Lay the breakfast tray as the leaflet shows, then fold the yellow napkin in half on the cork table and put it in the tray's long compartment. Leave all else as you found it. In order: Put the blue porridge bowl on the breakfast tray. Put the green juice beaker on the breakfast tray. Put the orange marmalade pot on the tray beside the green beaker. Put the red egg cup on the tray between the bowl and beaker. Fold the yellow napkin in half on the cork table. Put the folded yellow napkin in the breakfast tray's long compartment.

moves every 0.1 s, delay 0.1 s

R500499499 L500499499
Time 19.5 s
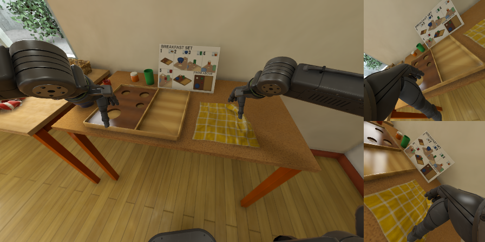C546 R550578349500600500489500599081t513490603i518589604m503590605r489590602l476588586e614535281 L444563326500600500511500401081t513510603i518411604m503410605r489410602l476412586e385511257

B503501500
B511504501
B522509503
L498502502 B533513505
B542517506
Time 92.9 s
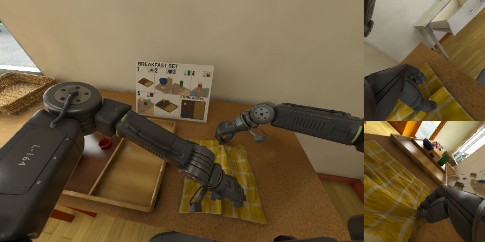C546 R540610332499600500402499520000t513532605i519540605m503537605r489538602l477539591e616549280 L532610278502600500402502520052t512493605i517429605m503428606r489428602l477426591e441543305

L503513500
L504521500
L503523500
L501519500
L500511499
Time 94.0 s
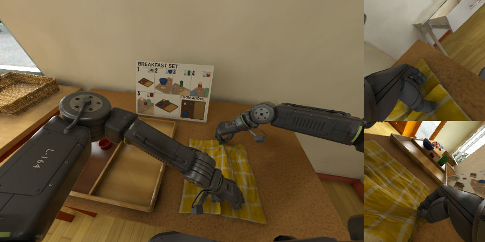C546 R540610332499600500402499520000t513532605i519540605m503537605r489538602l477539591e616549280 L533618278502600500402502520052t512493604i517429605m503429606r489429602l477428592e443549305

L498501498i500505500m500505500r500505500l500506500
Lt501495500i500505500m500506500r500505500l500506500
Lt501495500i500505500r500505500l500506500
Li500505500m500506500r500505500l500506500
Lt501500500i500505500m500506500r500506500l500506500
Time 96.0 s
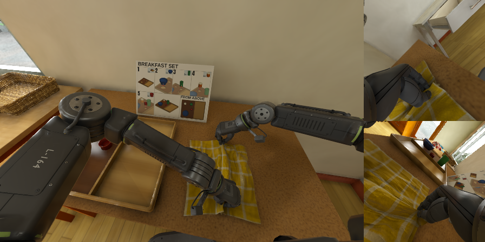C546 R540610332499600500402499520000t513532605i519540605m503537605r489538602l477539591e616549280 L533618278502600500402502520004t512471602i516458604m504451603r489454602l477453592e443549305

Lt503481492i500514495m500504499r500504500l500504500
Lt504480492m500503500r500503500l500503500
Lt504480492i498514494m500503500r500503500l500503500
Li497514493m500504500r500503500l500503500
L500501499t505479492i497515492m500505499r500503500l500503500
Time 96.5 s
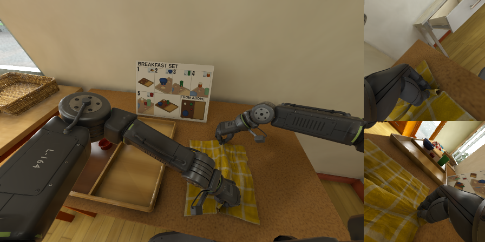C546 R540610332499600500402499520000t513532605i519540605m503537605r489538602l477539591e616549280 L533618278502600500402502520000t510468602i518460605m504455603r489460602l477458592e443549305

hold
Lt505479491i497515492m500505498
hold
L500500499
L500498499
L500496499500501500500
L500492499t506480491
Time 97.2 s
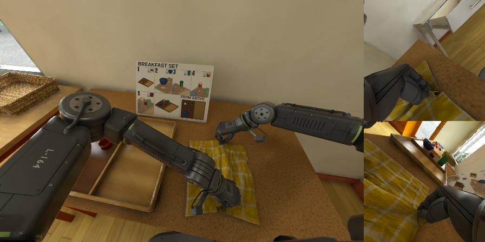C546 R540610332499600500402499520000t513532605i519540605m503537605r489538602l477539591e616549280 L533618278502600500402502520000t510466602i518461605m503456603r489462602l477460592e443549305

L499487499
L499483498
L499480499
L499484499
L499490499
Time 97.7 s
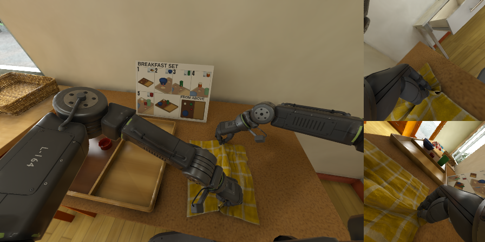C546 R540610332499600500402499520000t513532605i519540605m503537605r489538602l477539591e616549280 L533612278502600500402502521000t510466602i518460605m503456604r489462602l477460592e443544305

hold
hold
hold
R505481498 L505489498
R510463497 L510478496
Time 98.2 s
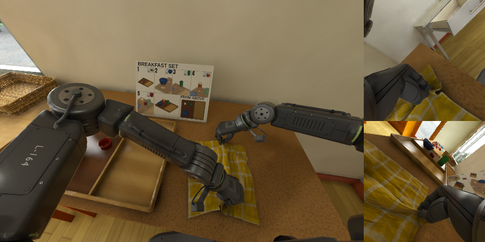C546 R540609332499600500402499520000t513532605i519540605m503537605r489538602l477539591e616549280 L533610278502600500402502521000t510466602i518460605m503456604r489462602l477460592e443543305

R516448496 L516468495
R520444495 L520465494e514487499
R523448494 L523462493e515499500
R526452494500501500500 L524460493500501500500e518507500
R528456494 L525459494e521504499
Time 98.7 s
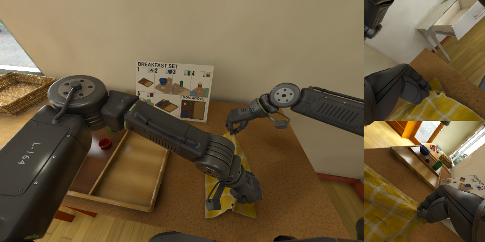C546 R548589331498600501402498520000t513532605i519540605m503537605r489538602l477539591e620545272 L541596276502600500402502521000t510466602i518460605m503456604r489462602l477460592e449540305

R527461494 L524462494e521496498
R516480496500501500500 L514481496500501500500e512497499
R500501499 L500501498e499504501
R482518502 L482518502e481523504
R468525505 L468524505500500499500e468530504
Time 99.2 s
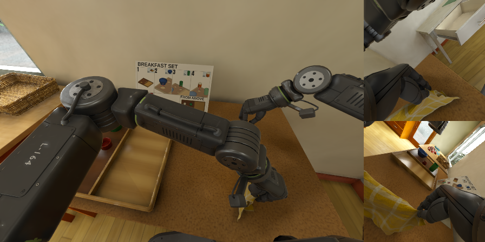C546 R553582330498600501402498522000t513532605i519540605m503537605r489538602l477539591e621544269 L545590275501600500402501522000t510466602i518460605m503456604r489462602l477460592e451541305

R459523506 L458523506
R454518507500500500500 L454519507
R453517506 L454516507
R453518506e478496535 L455517507500500499500
R456524506e477500534 L459519506499500494500
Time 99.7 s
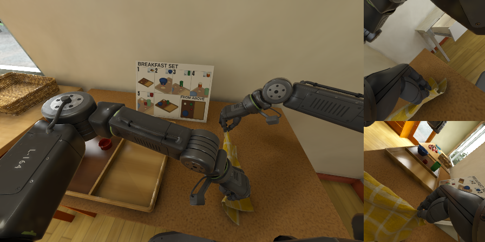C546 R536591333499600500402499522000t513532605i519540605m503537605r489538602l477539591e615544281 L528598278503600500402503522000t510466602i518460605m503456604r489462602l477460592e433549304

R458530506e477503532 L463521505498500489500
R460536506e476508531 L467523504497500485500
R461539505e473511531 L469525504497500484500
R461540505e471512531 L469526504497500484500
R461538506 L469525504497500484500
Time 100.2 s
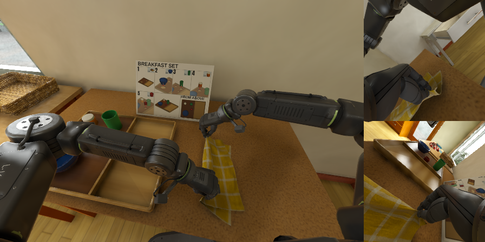C546 R520605335499600500402499522000t513532605i519540605m503537605r489538602l477539591e605546294 L515607280522598496405522522000t510466602i518461605m503456604r489462602l477460592e411561295

R462532505 L469524504497500484500
R466526504 L470522504497500486500
R477516503 L478515503498500490500
L488508502
R496502500
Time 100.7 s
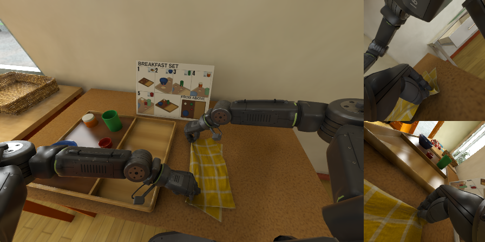C546 R508615337499600500402499522000t513532605i519540605m503537605r489538602l477539591e595550302 L506615282539592493410539520000t509466602i518461605m503456604r489462602l477460592e397569283

hold
hold
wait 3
L501499498
hold
hold
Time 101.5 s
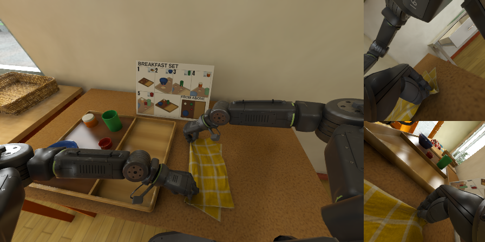C546 R507615338498600500402498522000t513532605i519540605m503537605r489538602l477539591e595550302 L505615282539592493410539521000t509466602i518461605m503456604r489462602l477460592e397569283

L501500499
hold
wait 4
Rt502523489i497488494m501496497r500502501l499502501 L499500499t505483493i498512494m501503499r500498500l499498500
R499499499t501508496i499501499m500508500r499512502l498510502 L497499499t504497499i499498500m501494501r500493500l497490501
R498499499t500490500i499518502m500518501r499518501l499519501 L496499500t503513502i500484502m500484502r500478501l499478501
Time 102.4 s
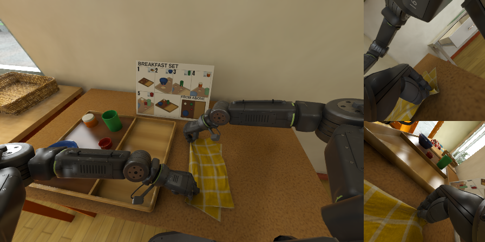C546 R507615338498600500402498522000t513532604i519540605m503538605r489539603l476541592e595550302 L505615282539592493410539521000t509466602i518460605m503455604r489461602l476459592e397569283

R497499500t500482500i500521500m500526502r499523501l501524500 L494499500t504519503i500477501m500486501l501478500
R495499500t500480501i499520500m501519500r501514499l502516499 L490499501t503520502i500478499m500487500r501487500
R492497500t499489500i499510499 L484497502t501511501i500488499m500493500r501492499l502493499
R489494501r501503498l501503499 L479494502t500503500i500496500e483494485
R488489501 L476489503
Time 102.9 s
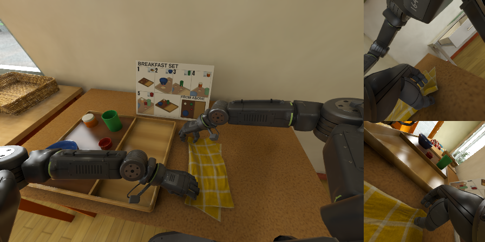C546 R505615338498600500402498522036t513515604i518564605m504564605r489562603l477565592e593550304 L501615283539592493410539521037t513486605i518436605m503437605r490438602l477435592e392569279

R489484501r500502500 L479484503i500501500
R492479500 L484480502
R495477500 L491478501
R498479499 L497480499
R500486499 L500486499
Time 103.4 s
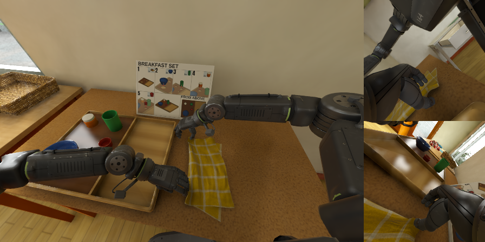C546 R502608338498600500402498522037t512515604i517564605m504564605r490564602l477566592e592547305 L494608284539592493410539521036t513485605i518437605m503436605r490436602l477434592e387564275

Re500495500
hold
L500499499
hold
hold
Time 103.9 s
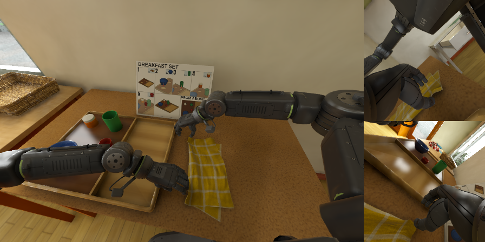C546 R502606338498600500402498522037t512515604i517564605m504564605r490564602l477566592e592547305 L494606284539592493410539521036t513485605i518437605m503436605r490436602l477434592e387564275

hold
hold
R501499499
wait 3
R509501498501499505500 L513500499
R518502497502499510500 L527501498500499501500
R529503495503498515500 L542502498499498501500e534495538
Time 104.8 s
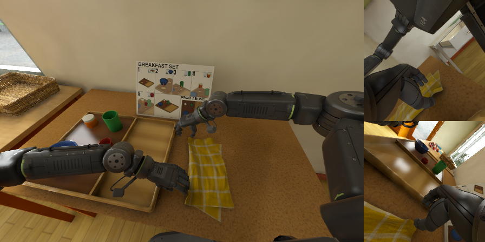C546 R504606338494600501402494521037t512515604i517564605m504564605r490564602l477566592e595548303 L498606284539592493410539520036t513485605i518437605m503436605r490436602l477434592e390564278

R535503495504497518500 L551503497499497502500e544494543
R537504494504497520500 L555503497499497501500e552494543
R536505495504498520500 L554504496500497501500e552503536
R533513496503499516500 L545512496e544512525
R527521497503499511500 L533521497e533520514
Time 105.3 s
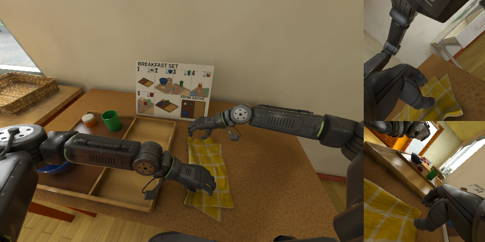C546 R517608337468595505407468517037t512515604i517564605m504564605r490564602l477566592e610558288 L518608283536593493409537517036t513485605i518437605m503436605r490436602l477434592e408563294

R517526498502499506500 L518526498e520520505
R508525497 L507524499
R508518494 L498516496
R513509490 L494508494
R519503486 L491503492
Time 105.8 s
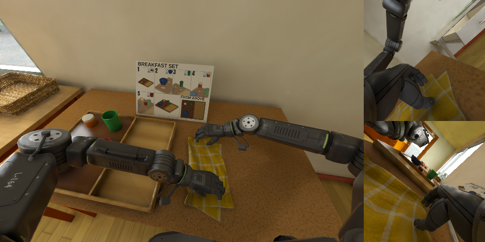C546 R523616335463593507409462516034t512517604i517564605m504564605r490564602l477566592e613563282 L522616283537593493409538516033t511482604i518437605m503436605r490436602l477434592e413569294

R522501484t501497501 L490502490t502503500
R523501484 L489501490t503505501
R521499486t502494501 L490499491t503506501
R514490489499500498500t502493501 L492491493500500502500t503508501
R505480494499500496500t502492501 L495482496500500504500t503508501
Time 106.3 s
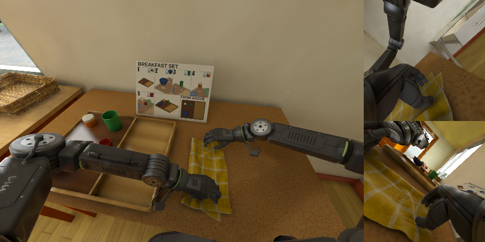C546 R532616330463593507408463516035t513517604i517564605m504564605r490564602l477566592e618562275 L518616280537593494409537516034t512483604i518437605m503436605r490436602l477434592e409570292

R492474500498500492500 L493475499501500508500t503506500
R480475505497500488500t499500500e490483523 L488475500502500512500t500499500
R468483508497500485500t499502500 L480482502503500515500
R461491511497500483500t499503500 L473491504503500516500t498497500
R458497511498500483500 L470498505503500516500
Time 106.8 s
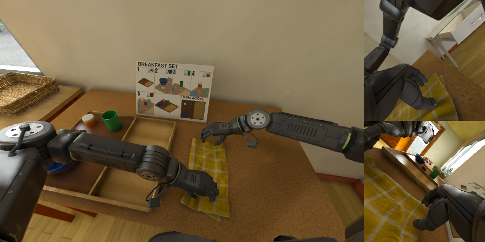C546 R524608332479598503404479516038t513514605i517564605m504564605r490564602l477566592e613556284 L512608280521598496404522517037t513486605i518437605m503436605r490436602l477434592e408559294

R459499511498500484500 L470501504503500516500
R464500509498500487500 L474501503503500514500
R471500507499500489500 L479501503502500512500
R482500504 L486500502
hold
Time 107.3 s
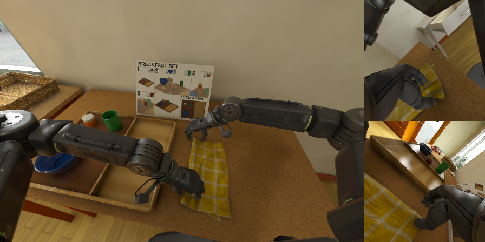C546 R512609336497600500401497516037t513515605i517564605m504564605r490564602l477566592e600553298 L502609282503600499402503517036t512485605i518437605m503436605r490436602l477434592e406552293

hold
R500499499500500500500
hold
hold
R499509497 L505508501
R500518494 L509517503
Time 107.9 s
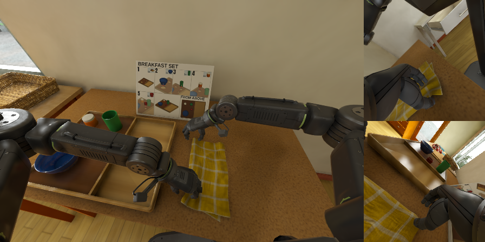C546 R511608336498600500401498517037t513515605i517564605m504564605r490564602l477566592e599553299 L501609282502600499402502517036t512485605i518437605m503436605r490436602l477434592e406552294

R500524494 L511523504
R500522495 L509523504
R500519497e497505502 L505519502e508509503
R499514498e497503502 L502515500e506506502
R500509498 L500509499e502505500
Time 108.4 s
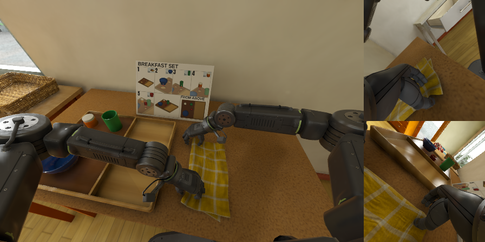C546 R511617334498600500401498517037t513515605i517564605m504564605r490564602l477566592e599556299 L505617284502600499402502517036t512485605i518437605m503436605r490436602l477434592e410557295

L500504499e501503500
hold
hold
Lt501499500
Rt501500500
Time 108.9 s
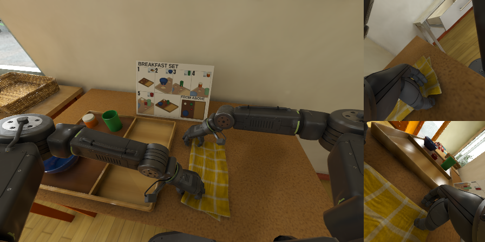C546 R511618334498600501401498517036t512515605i517564605m504564605r490564602l477566592e599556300 L505618285502600500402502517036t512485605i518437605m503437605r490436602l477434592e410557296

R500502500t501505500i500495500m500495500r500495500l500495500 Lt500495500i500505500m500505500r500505500l500504500
R500501501 L500501498
Ri500495500m500495500r500495500l500495500 Li500505500m500505500r500505500
Rt500505500i500495500m500495500r500495500l500495500 L499501498t501494500i500505500m500505500r500505500l500504500
Rt499506500i500495500m500495500r500495500l500495500 Li500505500m500505500r500505500l500504500
Rt499501500i500495500m500495500r500494500l500495500 Lt501493500i500505500m500505500r500505500l500504500
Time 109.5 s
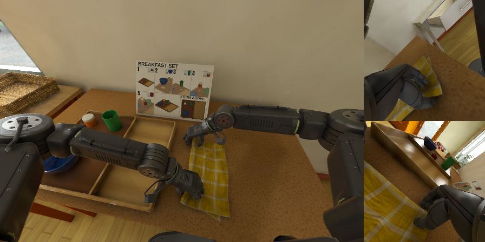C546 R511618335499600500401499517029t513516605i517557605m504557605r490557602l477559592e599556300 L505618284502600500402502517030t512485605i518442605m503443605r490443602l477440592e410557296

R499500500i500495500m500495500r500494500l500495500 L500501499t501492500i500506500m500505500r500505500l500505500
Ri500495500m499495500r500494500l500495500 Lt501491499i500506500m500505500r500505500l500505500
Ri500495500m499495500r500494500l500495500 L500500499t501490499i500506500m500505500r500505500l500505500
R500500499i500495500m500495500r500494500l500495500 Lt501490499i500507500m500505500r500505500l500506500
Ri500495500m500495500r500494500l500495500 L499501499t500494500i500507500m500505500r500505500l500506500
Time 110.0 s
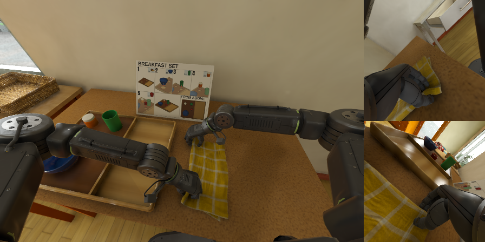C546 R511618335498600500401498517021t513516605i517549605m503549605r490548603l477551592e598556299 L505618284502600499402502517015t512477605i518449606m503450605r490451602l477447592e410557296

R500501499i500495500m500495500r500494500l500495500 Lt500495500i500509499m500505500r500505500l500506500
Ri500494500m500495500r500494500l500495500 Lt500495500i500506499m500506500r500505500l500506500
Ri500494499m500494499r500495499l500495500 Lt500494499i500504498m500506499r500505500l500506500
Ri500494499m500494500l501494500 L499501499t501492499m500507499r500506500l500506499
Rt500510499i500497499m500499499 Lm500501499
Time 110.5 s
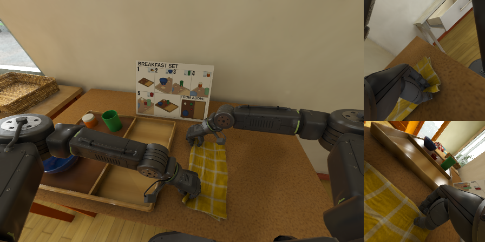C546 R511618335498600500401498517013t513516605i517541605m503542605r489539602l476543592e599556299 L505618284502600499402502517002t512471605i518456606m503457606r490459603l477457592e410557296

Rt501521495i499493497m501497498r500499500 Lt501494500
Rt502531491i499489495m501494497 Lt501493499l500501500
Rt502529489i499489494m501493496 Lt501492499
Rm500494497 Lt500491499
Rt502526489i499487493m500494497 Lt501490497i499504499m500502499r500500499
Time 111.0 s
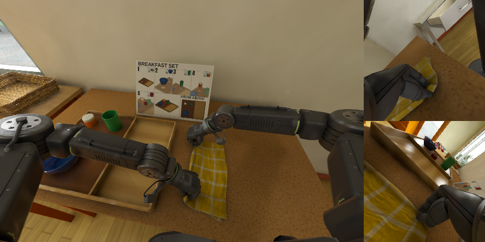C546 R511618335498600500401498517000t513527604i517538604m504538604r489538602l477540592e599556299 L505618284502600499402502517000t512468606i518454605m503456605r490461603l477460592e410557296

Lt502479491i499510496m501506497
Lt504471485i499515494m501510496
Rm500494497 Lt504470485i499515494r500501500
hold
hold
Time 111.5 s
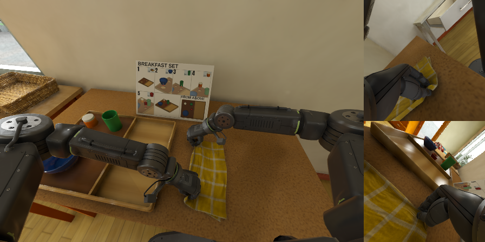C546 R511618335498600500401498517000t514528604i518538604m505537604r489538602l477540592e599556299 L505618284502600500402502517000t513467606i521457605m503456606r489461602l477460592e410557295

R499497499 L499498498t503469485
R499494499t502525489 L499494498
R499489499 L500489498
R500484499 L500485498m501510495
R500481499 L500482499
